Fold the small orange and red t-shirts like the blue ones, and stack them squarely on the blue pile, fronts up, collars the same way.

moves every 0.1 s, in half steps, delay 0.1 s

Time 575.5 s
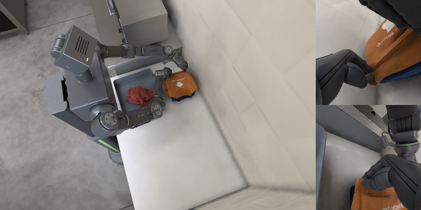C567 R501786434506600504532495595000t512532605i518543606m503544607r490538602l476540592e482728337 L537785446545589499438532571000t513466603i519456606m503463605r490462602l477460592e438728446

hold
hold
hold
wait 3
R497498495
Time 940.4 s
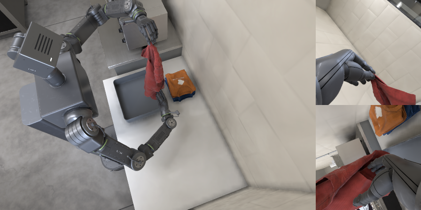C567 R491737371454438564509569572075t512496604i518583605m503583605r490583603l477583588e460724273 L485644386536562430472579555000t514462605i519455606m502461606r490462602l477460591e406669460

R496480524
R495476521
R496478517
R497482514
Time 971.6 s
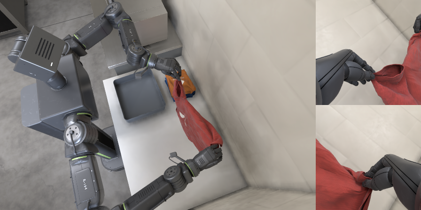C567 R550676278568561541552420532000t511534605i518541605m501541606r490538602l477540592e444664216 L515660351559579483424562521000t514462605i519455606m502461606r490462602l477460591e442649433

hold
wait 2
R504498507 L501500506
R511500513 L508500510500502500500
R524502520 L519502517
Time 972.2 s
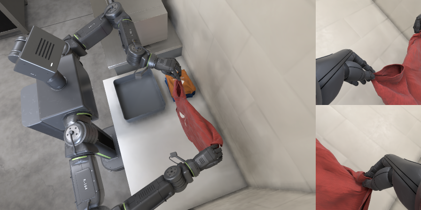C567 R551676279568561541552420532000t511534605i518541605m501541606r490538602l477540592e444665216 L515660351559579483424562521000t514462605i519455606m502461606r490462602l477460591e442649433

R533506527500498502500 L527504523500504498500
R538508532498496501500 L532504528
R539510532498496501500 L534504529499504498500
R539508532498496501500e555478528 L534504529499504498500e497510503
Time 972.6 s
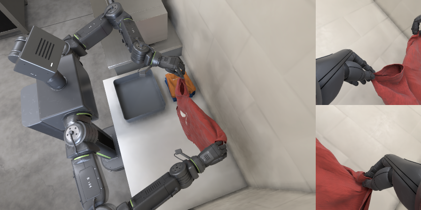C567 R556678282567561542552421533000t511534605i518541605m501541606r490538602l477540592e450663218 L519661354559579482425562523000t514462605i519455606m502461606r490462602l477460591e441650434

R539508532e554476530 L532504528e494504509
R541508533500496502500 L532504528500504498500
R541510533498496501500 L532506528500504498500
R542508531498496501500 L532504528500506498500
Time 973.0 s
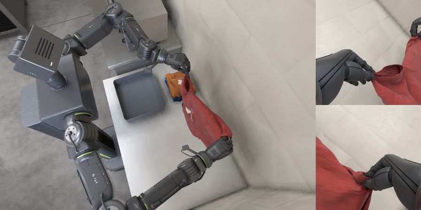C567 R563679287566562543552422534000t511534605i518541605m501541606r490538602l477540592e458660222 L525662358559578481426563524000t514462605i519455606m502461606r490462602l477460591e441651435

R542510531 L534504529
R542508531498498501500 L534504529498504500500
R541508533497498503500 L534504529498504500500
R541508533497496503500 L532504528498504500500
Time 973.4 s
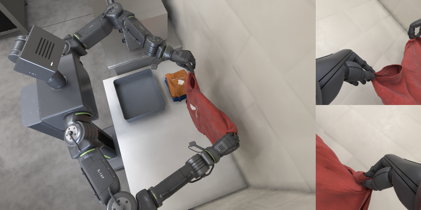C567 R570681292564563543552423536000t511534605i518541605m501541606r490538602l477540592e465658228 L531663362559578479427563526000t514462605i519455606m502461606r490462602l477460591e440652436

R541510533 L532504528499504498500
R542510531500496502500 L532504528499504498500
R542508531 L532504528
R542508531498498501500 L534504529500504498500
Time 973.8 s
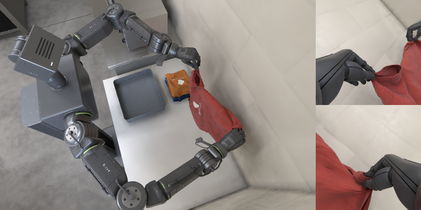C567 R578684297562565544553424538000t511534605i518541605m501541606r490538602l477540592e474655236 L538664367559577477428563527000t514462605i519455606m502461606r490462602l477460591e441652436

R541508533498498501500 L534504529500504498500
R539508532498496501500e545494558 L532504528500504498500e507486487
R539508532498496501500e543500560 L533502527499504498500
R535508527 L527502523
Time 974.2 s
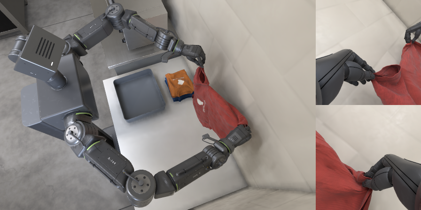C567 R585685302560566545553425540000t511534605i518541605m501541606r490538602l477540592e481654244 L543665371559577476429564529000t514462605i519455606m502461606r490462602l477460591e441651434

R525506523498498501500 L520500519
R515502514 L511500513
hold
hold
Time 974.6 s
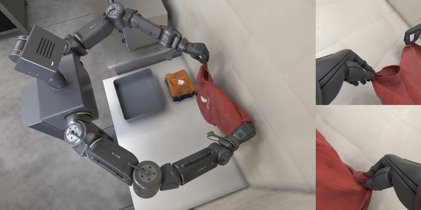C567 R589686305559567545553426541000t511534605i518541605m501541606r490538602l477540592e484654249 L547665373559577475429564529000t514462605i519455606m502461606r490462602l477460591e442650433

hold
hold
hold
hold
